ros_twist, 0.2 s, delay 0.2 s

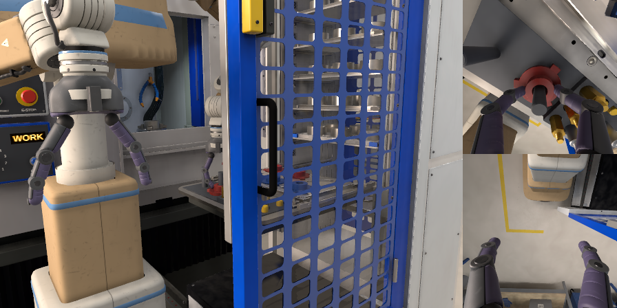R 340 -65 183, 0 0 -100, 0 100 0, 126, tips 0 -74 146, 0 74 147. L -23 393 31, 0 0 -100, 75 66 0, 42, tips 0 30 146, 0 -29 146. Base. Camera 833 -186 304, -80 58 -17, 59 81 -2

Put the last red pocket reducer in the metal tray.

right_twist: {linear: {x: 0.000, y: 0.000, z: 0.000}, angular: {x: 0.00, y: 0.00, z: 0.00}}
right_gripper: {position: 0.126}
right_thumb: {thumb_x: 0.000, thumb_y: 0.000, thumb_z: 0.000}
right_index: {index_x: 0.000, index_y: 0.000, index_z: 0.000}
left_twist: {linear: {x: 0.000, y: 0.003, z: 0.087}, angular: {x: 0.00, y: 0.00, z: 0.00}}
left_gripper: {position: 0.026}
left_thumb: {thumb_x: 0.000, thumb_y: 0.010, thumb_z: 0.012}
left_index: {index_x: 0.000, index_y: -0.018, index_z: 0.019}
cmd_vel: {linear: {x: 0.000, y: 0.000}, angular: {z: 0.00}}
